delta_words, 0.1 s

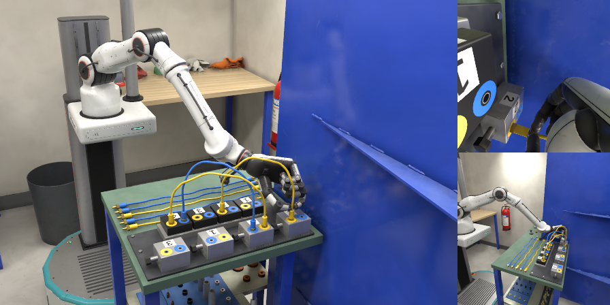R 203 692 1149, 38 46 -80, 90 0 43, 0, tips 24 53 153, 26 80 156, 9 63 97, -14 59 85, -31 57 78. Base. Camera 787, 1 41 91, 100 -2 0

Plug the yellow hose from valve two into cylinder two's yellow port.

R left 1 up 1 away 3 tipaway 0 open 16t500487502i499512501m499500504r500499504l500498505 B500500500
